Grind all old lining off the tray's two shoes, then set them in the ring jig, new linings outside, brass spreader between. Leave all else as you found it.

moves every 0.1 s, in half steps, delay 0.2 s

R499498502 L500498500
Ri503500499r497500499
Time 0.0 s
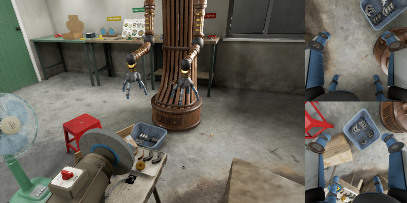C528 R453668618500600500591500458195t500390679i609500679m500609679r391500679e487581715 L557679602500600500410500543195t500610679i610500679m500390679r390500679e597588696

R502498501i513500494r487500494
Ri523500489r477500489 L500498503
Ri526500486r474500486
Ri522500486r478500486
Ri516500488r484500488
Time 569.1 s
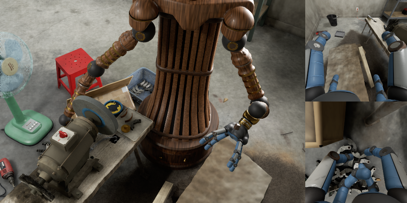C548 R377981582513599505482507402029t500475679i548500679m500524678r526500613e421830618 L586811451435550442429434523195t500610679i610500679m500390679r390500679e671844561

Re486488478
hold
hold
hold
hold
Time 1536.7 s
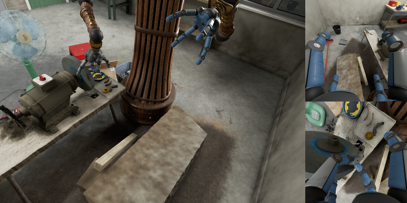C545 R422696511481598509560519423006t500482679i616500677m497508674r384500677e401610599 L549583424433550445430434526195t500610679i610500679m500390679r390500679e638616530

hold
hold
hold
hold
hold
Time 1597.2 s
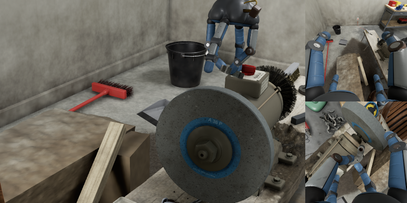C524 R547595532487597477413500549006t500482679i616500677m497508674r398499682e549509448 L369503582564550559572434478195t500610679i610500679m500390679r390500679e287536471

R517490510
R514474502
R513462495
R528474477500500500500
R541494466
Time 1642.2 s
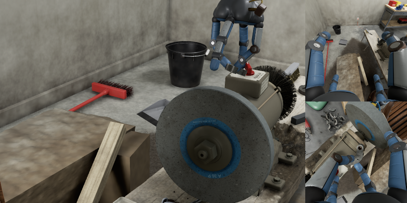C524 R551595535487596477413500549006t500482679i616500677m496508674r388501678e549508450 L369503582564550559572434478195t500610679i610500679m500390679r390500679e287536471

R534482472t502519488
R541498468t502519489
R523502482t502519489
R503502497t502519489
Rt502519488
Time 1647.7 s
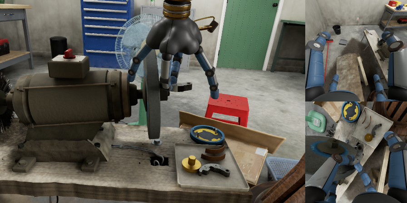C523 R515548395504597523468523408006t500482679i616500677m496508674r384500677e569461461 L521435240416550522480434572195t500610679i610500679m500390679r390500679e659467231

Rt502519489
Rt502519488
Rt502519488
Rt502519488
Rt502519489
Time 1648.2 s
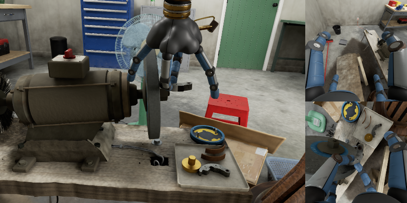C523 R516548394503597523468523408006t500482679i616500677m496508674r384500677e569461461 L521435240416550522480434572195t500610679i610500679m500390679r390500679e659467231

Rt502518489
Rt502518489
Rt502518489
Rt502519489
Rt502519489
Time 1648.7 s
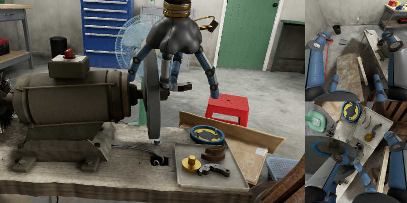C523 R516548394503597523468523408006t500482679i616500677m496508674r384500677e569461461 L521435240416550522480434572195t500610679i610500679m500390679r390500679e659467231

Rt502518489
Rt502519489
Rt502519489
Rt502519489
Rt502519488
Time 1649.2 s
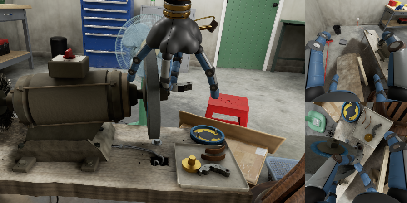C523 R516548394503597523468523408006t500482679i616500677m496508674r384500677e569461461 L521435240416550522480434572195t500610679i610500679m500390679r390500679e659467231

Rt501519488
Rt501519488
Rt501519489
Rt501518489
Rt501518489
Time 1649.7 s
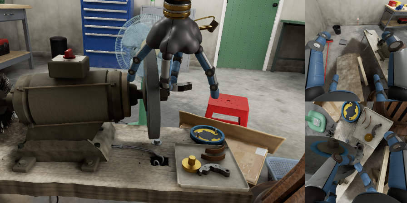C523 R516548394503597523468523408006t500482679i616500677m496508674r384500677e569461461 L521435240416550522480434572195t500610679i610500679m500390679r390500679e659467231

Rt501518489
Rt501519489
Rt501519489
Rt501518489
Rt501519489
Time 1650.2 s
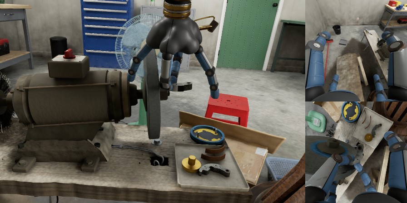C523 R516548394503597523468523408006t500482679i616500677m496508674r384500677e569461461 L521435240416550522480434572195t500610679i610500679m500390679r390500679e659467231

Rt501519489m499479485
R498502497501498497500t501519489
R493502493500490493500t501519488
R490500492500488488500t501519488
R489500495t501519488
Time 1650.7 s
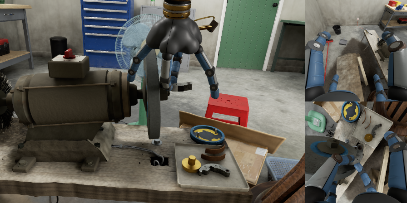C523 R515548394505597523470523408006t500482679i616500677m496508674r384500677e568461461 L521435240416550522480434572195t500610679i610500679m500390679r390500679e659467231

R491502497t502519488m501479485
Rt502518489
Rt501519489m505480486
Rt501519488
hold
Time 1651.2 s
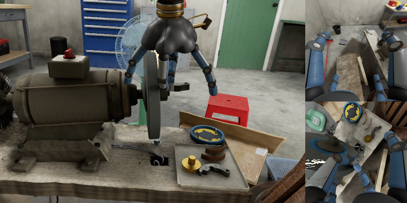C523 R514548394508597523474525407005t500482679i616500677m493507673r384500677e566461460 L521435240416550522480434572195t500610679i610500679m500390679r390500679e659467231

hold
Rt501519488m506481486
hold
hold
Rm507481486
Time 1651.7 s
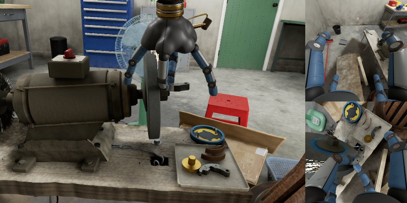C523 R514548394508597523474525407005t500482679i616500677m492507673r384500677e566461460 L521435240416550522480434572195t500610679i610500679m500390679r390500679e659467231

hold
hold
Rm508481487
hold
hold
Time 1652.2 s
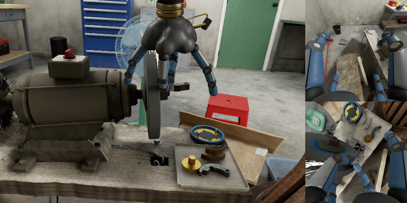C523 R514548394508597523474525407005t500482679i616500677m493507673r384500677e566461460 L521435240416550522480434572195t500610679i610500679m500390679r390500679e659467231

hold
Rm509481486
R496502498499498498500
hold
R498502497500498500500
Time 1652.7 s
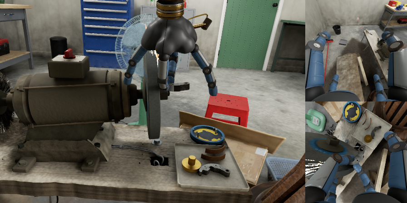C523 R514548394508597523474525407006t500482679i616500677m493507673r384500677e566461459 L521435240416550522480434572195t500610679i610500679m500390679r390500679e659467231

Rm510481486
hold
hold
Rt500521487m505482488
hold
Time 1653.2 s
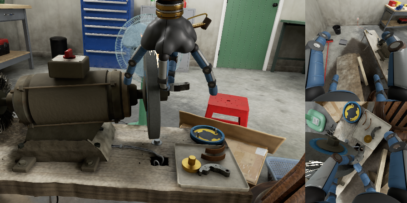C523 R514548394508597523475525406006t500481679i616500677m495507673r384500677e566461459 L521435240416550522480434572195t500610679i610500679m500390679r390500679e659467231

hold
hold
hold
hold
hold
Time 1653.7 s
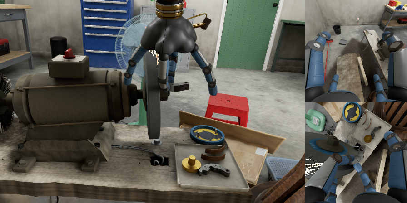C523 R514548394508597523475524406006t500481679i616500677m495508673r384500677e566461460 L521435240416550522480434572195t500610679i610500679m500390679r390500679e659467231

hold
hold
hold
hold
hold
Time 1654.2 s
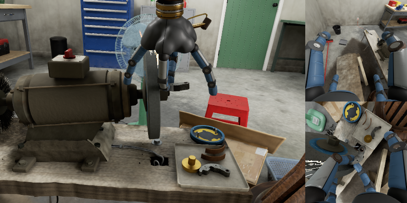C523 R514548394508597523475525406006t500481679i616500677m495508673r384500677e566461460 L521435240416550522480434572195t500610679i610500679m500390679r390500679e659467231

hold
R496502498
hold
hold
hold
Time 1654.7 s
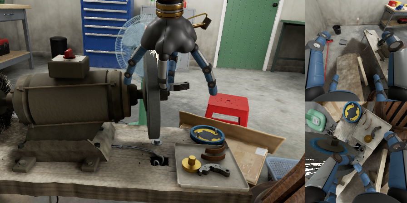C523 R514548394508597523475525406006t500482679i616500677m494508673r384500677e566461459 L521435240416550522480434572195t500610679i610500679m500390679r390500679e659467231

hold
hold
hold
hold
hold
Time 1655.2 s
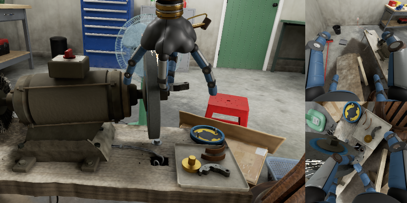C523 R514548394508597523475525406006t500482679i616500677m494508673r384500677e566461459 L521435240416550522480434572195t500610679i610500679m500390679r390500679e659467231

hold
hold
hold
R496502498
hold
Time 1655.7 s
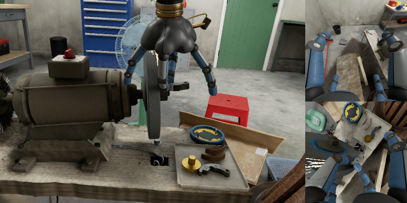C523 R514548394508597523475525406006t500481679i616500677m494508673r384500677e566461459 L521435240416550522480434572195t500610679i610500679m500390679r390500679e659467231

hold
hold
hold
hold
hold
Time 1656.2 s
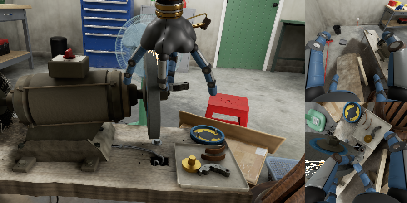C523 R514548394508597523475525406006t500481679i616500677m494508673r384500677e566461459 L521435240416550522480434572195t500610679i610500679m500390679r390500679e659467231

hold
hold
hold
hold
R493502497
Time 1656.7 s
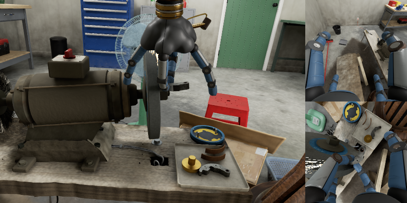C523 R514548394508597523475525406006t500481679i616500677m494508673r384500677e566462459 L521435240416550522480434572195t500610679i610500679m500390679r390500679e659467231

hold
hold
hold
hold
R496502498
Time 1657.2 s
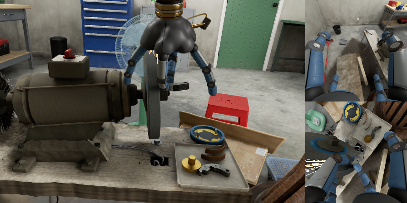C523 R514548394508597523474525407006t500481679i616500677m494508673r384500677e565462459 L521435240416550522480434572195t500610679i610500679m500390679r390500679e659467231

hold
hold
hold
R506502498499498503500
R517500496500498507500
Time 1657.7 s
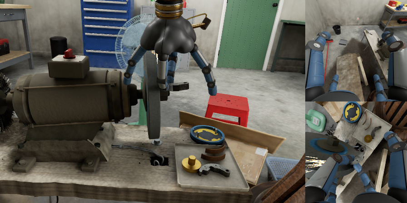C523 R514548394508597523474525407006t500481679i616500677m494508673r384500677e566462459 L521435240416550522480434572195t500610679i610500679m500390679r390500679e659467231

R518494488499498506500t500520488m506481487
R513486480
R505490482
R500498493
hold
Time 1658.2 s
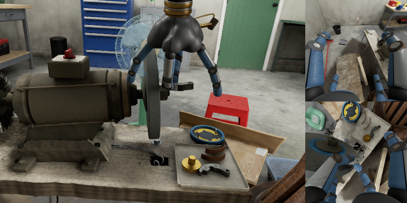C523 R517546391505597522474523406006t500482679i616500677m494508674r384500677e568462460 L521435240416550522480434572195t500610679i610500679m500390679r390500679e659467231

hold
hold
hold
hold
hold
